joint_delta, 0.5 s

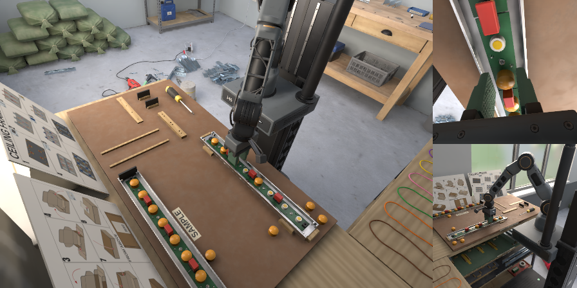R joints -34 30 116 0 34 -56, 394 229 61, 0 0 -100, 100 0 0, 31. Torso joints 540. Base. Camera 850 581 680, -50 -50 -71, -77 64 9

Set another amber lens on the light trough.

R457596264353675384507 B500500500
